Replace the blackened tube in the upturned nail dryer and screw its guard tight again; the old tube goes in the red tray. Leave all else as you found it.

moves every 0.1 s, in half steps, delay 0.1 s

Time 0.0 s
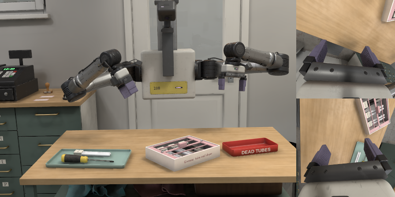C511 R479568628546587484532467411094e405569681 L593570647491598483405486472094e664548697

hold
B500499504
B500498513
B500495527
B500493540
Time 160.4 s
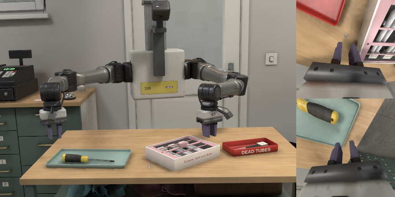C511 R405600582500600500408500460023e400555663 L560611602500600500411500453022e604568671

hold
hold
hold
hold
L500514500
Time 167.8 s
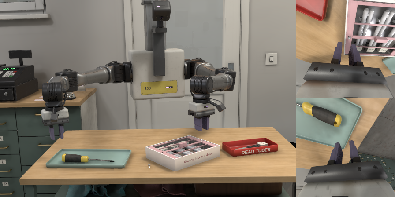C511 R416600575500600500411500455023e406555657 L558599596500600500415500448022e593560670

B500500561
B500500567
B500500570
B500500569
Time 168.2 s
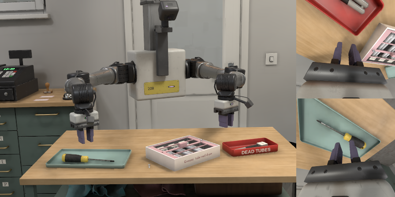C511 R454600561500600500422500438023e429555638 L590599609500600500426500432022e609560688

B500500563
B500500554
B500500542
B500500527
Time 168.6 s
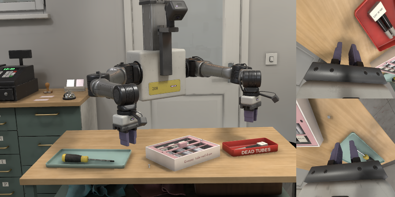C511 R486600555500600500432500427023e450555627 L612599623500600500438500422022e620560706

B500500512
hold
hold
hold
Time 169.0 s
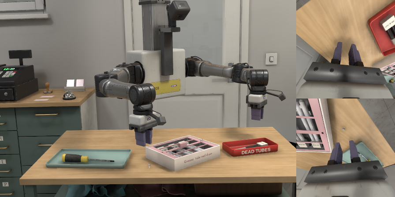C511 R492600554500600500435500424023e453555625 L616599627500600500440500420022e621560708

hold
hold
hold
hold
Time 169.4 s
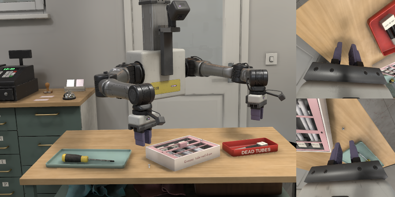C511 R492600554500600500435500424023e453555625 L617599627500600500440500420022e621560708

R502512499
R504526499
R506546500
R508560500500498500500
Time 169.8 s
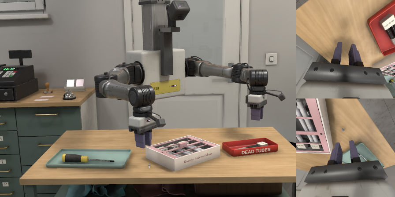C511 R493603554500600500435500424023e454558625 L617599627500600500440500420022e621560708

R506552500
R504532501
R502516499
hold
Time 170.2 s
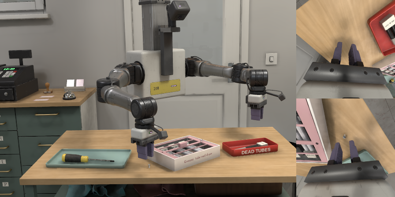C511 R494613554500600500435500424023e455562625 L617599627500600500440500420022e621560708

hold
hold
hold
R502514499
R502528499
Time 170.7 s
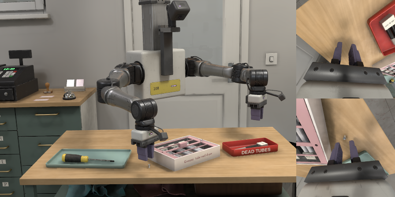C511 R494614553500600500435500424023e455562625 L616599627500600500440500420022e621560708

R502532499
R500526500
R500514500
hold
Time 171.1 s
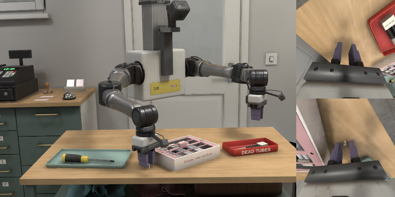C511 R495620554500600500435500424023e456565625 L617599627500600500440500420022e621560708

hold
R500500500500500500497
hold
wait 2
R500500500500500500497
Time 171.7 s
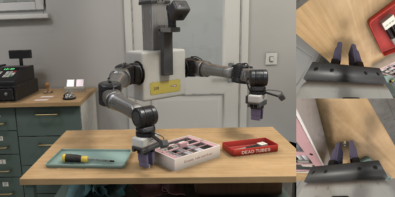C511 R495620554500600500435500424020e456565625 L617599627500600500440500420022e621560708

hold
R500500500500500500497
hold
R498500501500500500497
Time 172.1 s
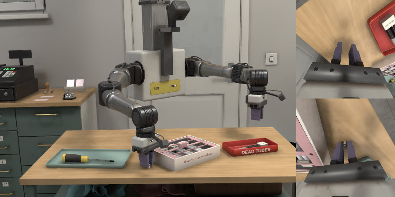C511 R495620554500600500435500424014e456565625 L617599627500600500440500420022e621560708

hold
R500500500500500500497
hold
hold
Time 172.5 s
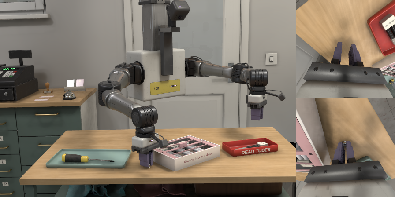C511 R494620554500600500435500424008e456565625 L616599627500600500440500420022e621560708

hold
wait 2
R500478500
R502456501
R510432507
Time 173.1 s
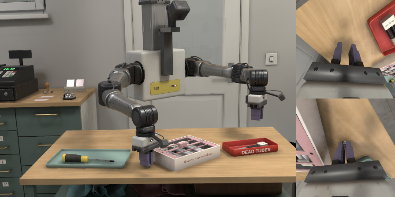C511 R495615554500600500435500424008e455563625 L617599627500600500440500420022e621560708

R524424518
R548448534
R564484548
R549504540
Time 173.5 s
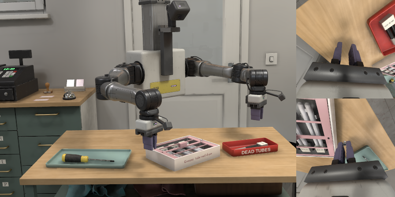C511 R504604560500600500435500424008e454558625 L616599627500600500440500420022e621560708

R525508520
R506506505
hold
R500500500
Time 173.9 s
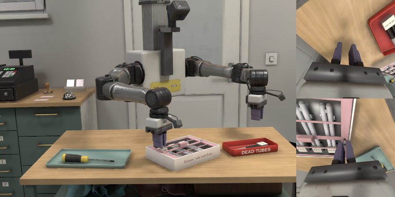C511 R507606563500600500435500424008e454559625 L616599627500600500440500420022e621560708

hold
hold
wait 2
R500508500
R501516502
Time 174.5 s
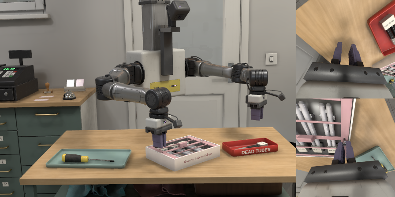C511 R507606563500600500435500424008e454559625 L617599627500600500440500420022e621560708

R501516502
R500510500
R499508498
R500506500
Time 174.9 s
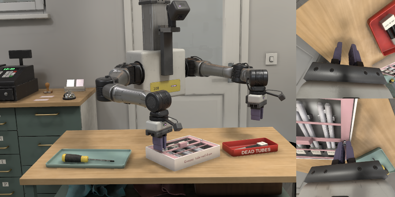C511 R507609563500600500435500424008e454560625 L617599627500600500440500420022e621560708

R498506501
R498506501
hold
hold
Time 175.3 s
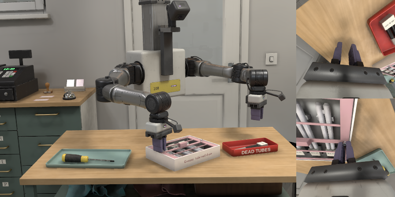C511 R507610563500600500435500424008e454561625 L617599627500600500440500420022e621560708

hold
R500500500500500500514
hold
hold
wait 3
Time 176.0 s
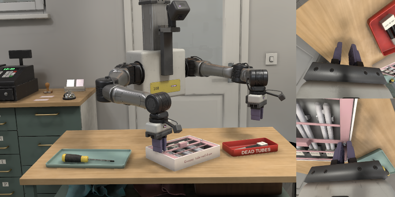C511 R507610563500600500435500424022e454561625 L617599627500600500440500420022e621560708

hold
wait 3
R500482500 L486500496495500504500
R496462499500500500503 L471498488490502509496
R471452500499494498500 L450496479484504515500
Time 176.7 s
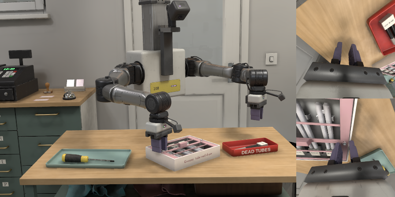C511 R507606563500600500435500424022e453559625 L614599626497600496440495420022e621560708

R442454502498488494505 L431494472477504521493
R416472506495484491500 L422494469474506524500
R402492508495482489504 L422494469474506524496
R398504509497480488500 L422494469473506522500
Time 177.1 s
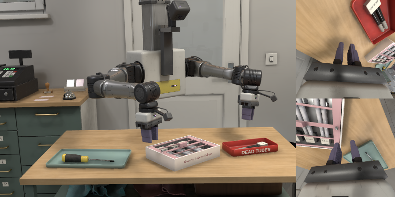C511 R493600564505600498443501418031e436557629 L600598620482597481439474425013e621565709

R400504507497480488503 L422492469471504523497
R402502506495480489500 L425492470474504524500
R398502507495480489503 L425492470474506524500
R398502509497480488500 L422490469472506525500
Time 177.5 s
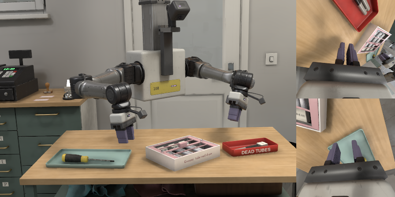C511 R468600566515599495458502409037e418558638 L581596612463585462444447436009e619571708

R398504507497480488503 L422490469472506525497
R400502507495482489500 L425490470473506522500
R400502507495482489504 L425490470473506522495
R400502507495480489500 L425490472474504524500
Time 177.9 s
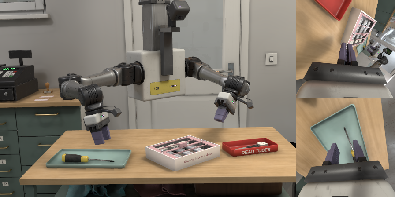C511 R449601567523597495470502405044e406558646 L566594606449570450452428450000e613579706

R400504508495480489503 L429490473476504524500
R405512509497480488500 L446492478480504516500
R414520506497482490500 L465496487486502510500
R449530503 L486498494493502506500
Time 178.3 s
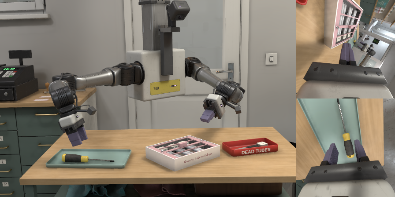C511 R425603569533594496486501401047e399558652 L552592601438551441463414465000e607585704

R484538503
R500526500500500500500 L502498499
hold
hold
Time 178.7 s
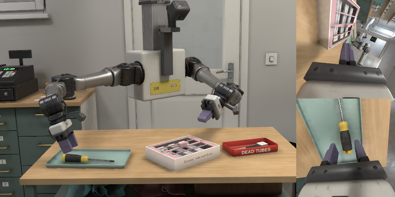C511 R423608569534594496487500401047e399559652 L551592601437550441464413466000e606585704

hold
hold
hold
R501514502
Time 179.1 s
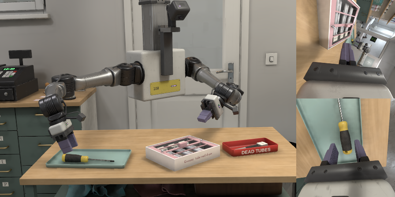C511 R423608569534594496487500401047e399559652 L551592601437550441464413466000e606585704

R500528500
R498538501
R501540502
R501534502
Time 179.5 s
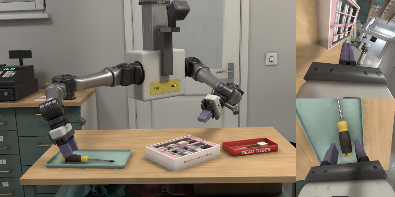C511 R423615570534594496487500401047e400561652 L551592601437550441464413466000e606585704

R500524500
R498512499
R500504500
hold
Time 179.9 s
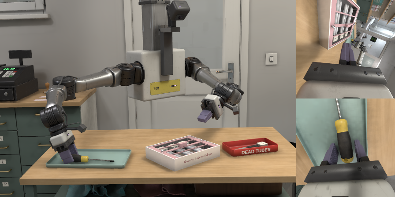C511 R423619570534594496487500401047e400562652 L551592601437550441464413466000e606585704

R500500500500500500460
R500500500500500500460
R500500500500500500460
hold
hold
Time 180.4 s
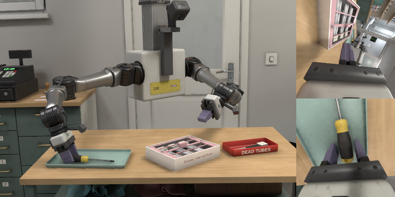C511 R423619570534594496487500401043e400562652 L551592601437550441464413466000e606585704

R500498500500500500462
hold
hold
hold
R499488498
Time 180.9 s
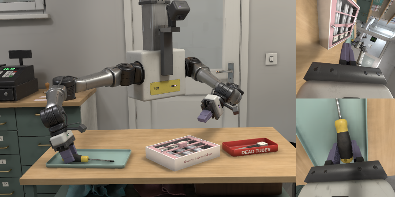C511 R423619570534594496487500401033e400562652 L551592601437550441464413466000e606585704

R500474500
R500454500
R500440500
R500446500
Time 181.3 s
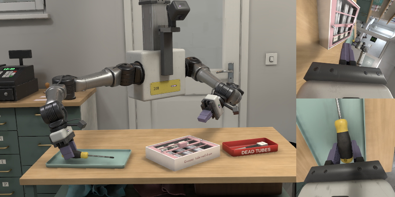C511 R423612570534594496487500401033e399560653 L551592601437550441464413466000e606585704

R500464500
R500484500
hold
R500500500
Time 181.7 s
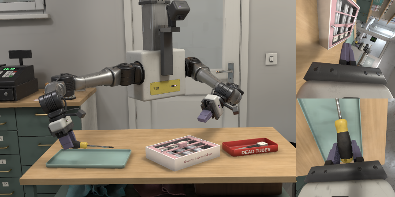C511 R423605570534594496487500401033e399559653 L551592601437550441464413466000e606585704

hold
R502496499500500500506
R510486499500498500500
R525476501499494498500
R559480501499486498500e511492488 Le500500500
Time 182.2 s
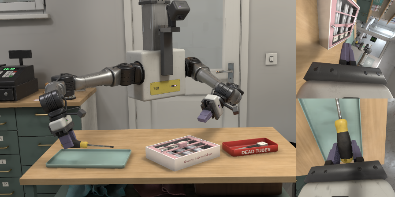C511 R424603570534594496488500401033e399559652 L551592601437550441464413466000e606585704

R592492502500476500500
R609496503500472500500
R612498505500472500500
R612498505500472500500
